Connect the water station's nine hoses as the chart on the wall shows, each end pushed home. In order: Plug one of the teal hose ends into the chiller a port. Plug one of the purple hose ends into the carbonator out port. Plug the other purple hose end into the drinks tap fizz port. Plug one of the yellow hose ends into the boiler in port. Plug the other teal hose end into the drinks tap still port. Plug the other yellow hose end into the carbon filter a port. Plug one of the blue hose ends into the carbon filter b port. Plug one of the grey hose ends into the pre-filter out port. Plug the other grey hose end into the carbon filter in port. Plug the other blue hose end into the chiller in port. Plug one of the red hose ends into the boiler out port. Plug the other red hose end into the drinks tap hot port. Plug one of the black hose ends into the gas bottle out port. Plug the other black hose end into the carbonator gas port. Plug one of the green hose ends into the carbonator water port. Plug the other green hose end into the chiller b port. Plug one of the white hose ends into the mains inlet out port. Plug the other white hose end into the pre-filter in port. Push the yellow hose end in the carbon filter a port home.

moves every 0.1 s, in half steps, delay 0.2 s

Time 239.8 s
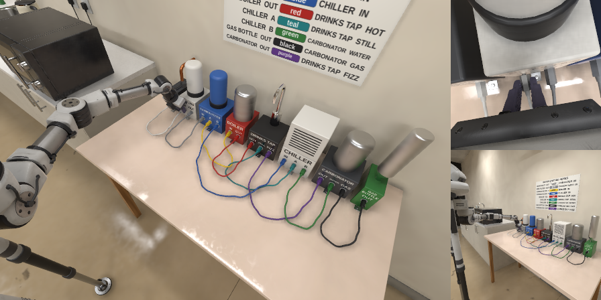C550 R445697483523591534583500444018e371630399

R506500507e496494499
R503500503e492494502
R500500500e490498503
R499500498e487498499
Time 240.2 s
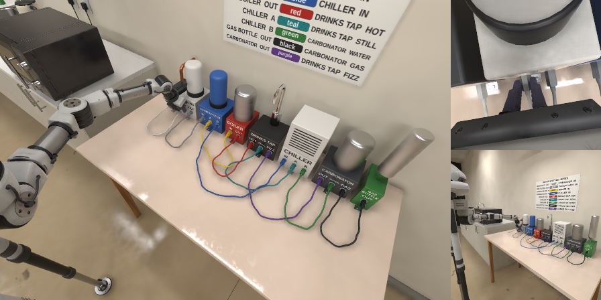C550 R445697483523592533583500444018e371630399

hold
hold
hold
R499500498500500500510
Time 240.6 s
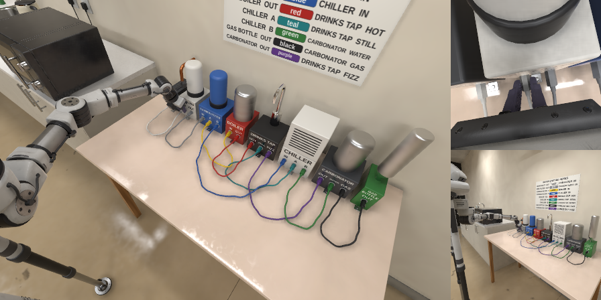C550 R445697483523591535583500444018e369629399

R500500500
hold
hold
hold
hold
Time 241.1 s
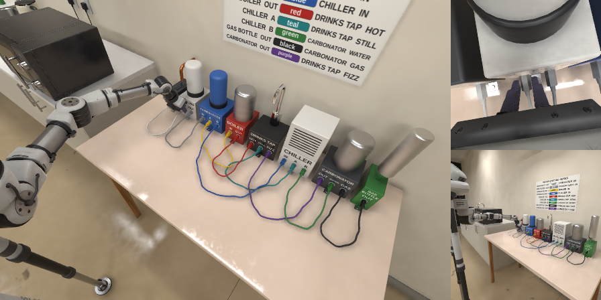C550 R446697483523591535583500444028e369629399

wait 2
R499484496
R495466491
R487446481
R477436469
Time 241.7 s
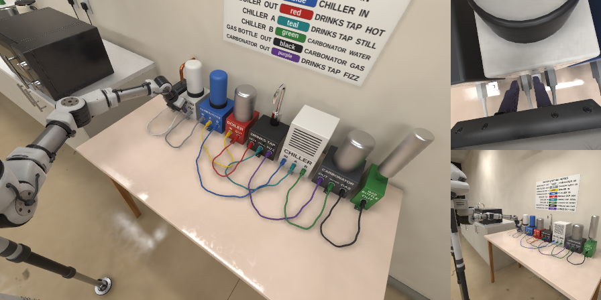C550 R445696483523591535583500444028e369629399

R466428451e430446492
R462432444
R471456460
hold
